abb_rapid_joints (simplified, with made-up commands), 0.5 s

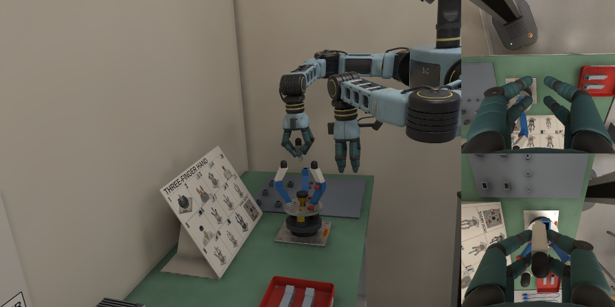R joints 96 29 -97 94 96 -84 -97, 481 -77 260, -2 3 -100, -94 33 3, 15, tips 19 -14 130, 19 17 131, -19 5 127, -19 -7 127. L joints 85 47 -82 124 -88 96 145, 370 134 276, -4 1 -100, 37 93 -1, 16, tips 19 16 131, 19 -16 131, -19 -17 131, -19 17 131. Torso joints 845. Base. Camera 645 1218 674, 4 -96 -29, -100 -1 -10
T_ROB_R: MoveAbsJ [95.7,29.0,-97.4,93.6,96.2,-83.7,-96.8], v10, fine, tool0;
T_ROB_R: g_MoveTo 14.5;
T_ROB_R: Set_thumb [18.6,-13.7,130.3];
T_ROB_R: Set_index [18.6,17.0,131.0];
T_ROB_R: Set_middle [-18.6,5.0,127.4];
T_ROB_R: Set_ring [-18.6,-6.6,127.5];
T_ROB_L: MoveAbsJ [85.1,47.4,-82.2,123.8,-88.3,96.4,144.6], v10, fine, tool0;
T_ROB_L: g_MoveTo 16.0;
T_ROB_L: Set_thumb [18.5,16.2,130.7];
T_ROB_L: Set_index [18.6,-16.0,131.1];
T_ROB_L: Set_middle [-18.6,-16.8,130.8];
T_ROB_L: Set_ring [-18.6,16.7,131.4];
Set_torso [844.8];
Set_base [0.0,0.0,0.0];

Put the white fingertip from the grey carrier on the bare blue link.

T_ROB_R: MoveAbsJ [94.8,26.2,-98.6,94.0,95.9,-82.1,-93.3], v60, fine, tool0;
T_ROB_R: g_MoveTo 0.1;
T_ROB_R: Set_thumb [18.6,-0.9,125.3];
T_ROB_R: Set_index [18.6,-3.9,122.0];
T_ROB_R: Set_middle [-18.6,-4.2,123.0];
T_ROB_R: Set_ring [-18.6,2.5,123.2];
T_ROB_L: MoveAbsJ [82.9,77.6,-78.7,125.7,-88.7,94.8,117.8], v300, fine, tool0;
T_ROB_L: g_MoveTo 16.1;
T_ROB_L: Set_thumb [18.5,16.1,130.5];
T_ROB_L: Set_index [18.6,-15.7,130.7];
T_ROB_L: Set_middle [-18.6,-16.2,130.7];
T_ROB_L: Set_ring [-18.6,17.4,131.1];
Set_torso [843.8];
Set_base [0.0,0.2,0.0];
